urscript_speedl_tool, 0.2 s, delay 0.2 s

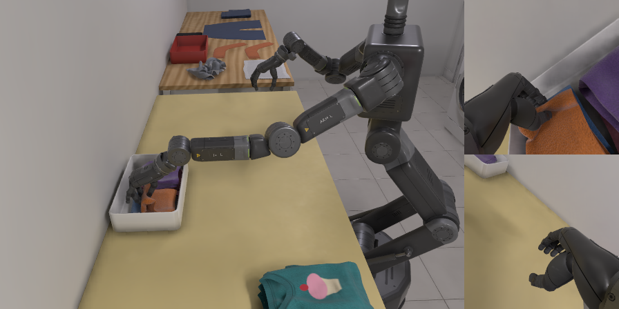R 120 640 1563, -8 100 0, -100 -8 -4, 50, tips 15 14 124, 21 79 125, 4 79 125, -12 80 121, -28 82 109. L -307 754 964, -17 98 -1, 98 17 4, 4, tips 17 -30 125, 22 -49 125, 4 -48 126, -13 -47 122, -28 -83 110. Base. Camera 823, -1 53 85, 100 3 0

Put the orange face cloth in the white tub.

speedl(in_tool([0.000, 0.000, 0.000, 0.00, 0.00, 0.00]), a=5) # right
rq_move(122) # right
set_thumb([0.000, 0.000, 0.000]) # right
set_index([0.000, 0.000, 0.000]) # right
set_middle([0.000, 0.000, 0.000]) # right
set_ring([0.000, 0.000, 0.000]) # right
set_little([0.000, 0.000, 0.000]) # right
speedl(in_tool([0.000, 0.000, 0.000, 0.00, 0.00, 0.00]), a=5) # left
rq_move(196) # left
set_thumb([-0.008, 0.152, 0.040]) # left
set_index([-0.001, -0.131, 0.012]) # left
set_middle([0.005, -0.095, 0.010]) # left
set_ring([-0.005, -0.070, -0.004]) # left
set_little([0.000, 0.017, 0.000]) # left
set_base([0.000, 0.000, 0.00])
